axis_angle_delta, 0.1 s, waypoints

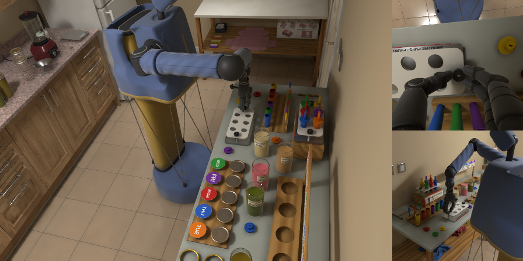R 507 75 86, -1 0 -100, -10 99 0, 19, tips 0 -21 176, 15 20 178, -15 20 177. Base. Camera 1188 -1379 1397, -44 59 -68, 86 50 -11

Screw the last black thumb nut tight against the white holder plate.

position: -0.2 0.1 0.0; rotation: 0.00 -0.01 -1.00 34.9; gripper: 0.4; thumb: 0.0 1.0 -0.3; index: 0.0 -0.8 -0.3; middle: 0.0 -0.7 -0.3
base: 0.0 -0.1 0.0
